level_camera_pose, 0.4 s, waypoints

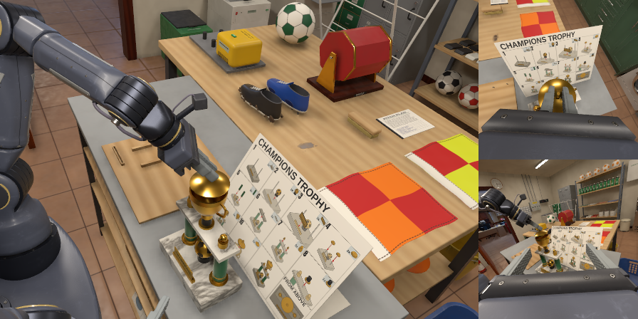R 1 519 253, 31 7 95, 94 12 -32, 110. L -4 539 586, 64 76 11, 18 -1 -98, 15. Base. Camera 876, 7 65 76, 99 -10 0
R500630313531507595594512468110 L499635397564576511518499402015 B500500500

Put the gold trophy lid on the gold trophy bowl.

L499636397564576511518499402000
